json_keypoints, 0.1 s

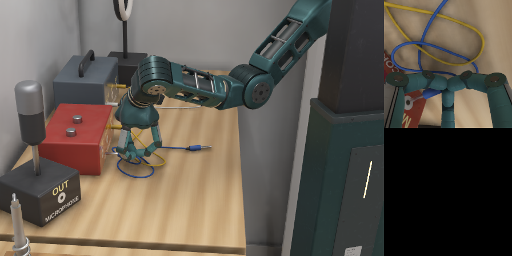R -2 519 31, 2 6 -100, -96 -26 -3, 2, tips 0 -9 136, 6 3 135, -10 6 137. Base. Camera -1089 696 649, 86 -25 -44, -26 -96 3
{"arm": {"points": [-4.0, 510.9, 151.1, 8.7, 521.5, 31.7, -12.3, 515.7, 30.9], "thumb": [0.0, -9.5, 136.4], "index": [6.0, 3.5, 135.1], "middle": [-9.7, 5.6, 136.8]}, "base": [0.0, 0.0, 0.000]}

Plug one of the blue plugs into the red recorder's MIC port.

{"arm": {"points": [-2.6, 516.7, 151.0, 9.1, 527.3, 31.6, -10.1, 522.0, 30.9], "thumb": [0.0, -6.1, 134.4], "index": [4.1, 2.1, 133.8], "middle": [-4.1, 2.9, 133.0]}}
